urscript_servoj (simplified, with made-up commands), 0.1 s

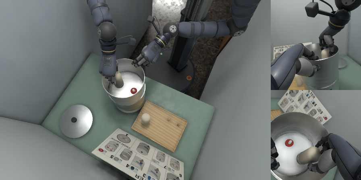R joints 74 15 -102 79 53 -41 41, 576 52 290, 0 -1 -100, 75 66 -1, 36, tips 15 12 124, 15 81 125, 7 44 74, -10 39 65, -21 39 58. L joints -15 11 -35 116 -59 -45 95, 459 70 304, 65 -30 -70, -74 -47 -48, 0, tips 14 -39 124, 22 -54 126, 6 -54 125, -10 -43 56, -22 -42 51. Torso joints 940. Base. Camera 690 396 995, -18 -30 -94, -75 66 -6
right: servoj([1.2920, 0.2573, -1.7797, 1.3819, 0.9201, -0.7181, 0.7118])
right: rq_move(161)
right: set_thumb([0.015, 0.012, 0.124])
right: set_index([0.015, 0.081, 0.125])
right: set_middle([0.007, 0.044, 0.074])
right: set_ring([-0.010, 0.039, 0.065])
right: set_little([-0.021, 0.039, 0.058])
left: servoj([-0.2545, 0.1961, -0.6135, 2.0223, -1.0241, -0.7886, 1.6668])
left: rq_move(255)
left: set_thumb([0.014, -0.039, 0.124])
left: set_index([0.022, -0.054, 0.126])
left: set_middle([0.006, -0.054, 0.125])
left: set_ring([-0.010, -0.043, 0.056])
left: set_little([-0.022, -0.042, 0.051])
set_torso([0.940])
set_base([0.000, 0.000, 0.0000])

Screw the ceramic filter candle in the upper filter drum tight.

right: servoj([1.3425, 0.2505, -1.8442, 1.2994, 1.3143, -0.5630, 0.1873])
right: rq_move(160)
right: set_thumb([0.015, 0.012, 0.125])
right: set_ring([-0.010, 0.040, 0.065])
right: set_little([-0.021, 0.039, 0.059])
left: servoj([-0.2590, 0.1943, -0.6124, 2.0181, -1.0414, -0.7843, 1.6796])
left: set_thumb([0.019, -0.061, 0.115])
left: set_index([0.020, -0.037, 0.119])
left: set_middle([0.006, -0.048, 0.122])
left: set_ring([-0.010, -0.043, 0.055])
set_base([0.000, 0.000, 0.0002])
